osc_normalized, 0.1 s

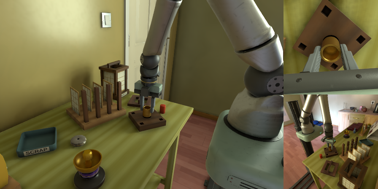R 432 -30 66, 0 0 -100, -99 -12 0, 37. Base. Camera 122 605 442, 43 -81 -40, -87 -49 4

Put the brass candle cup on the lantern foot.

[0.000, 0.001, -0.012, 0.000, 0.000, 0.000, 0.51, 0.000, 0.000, 0.000]
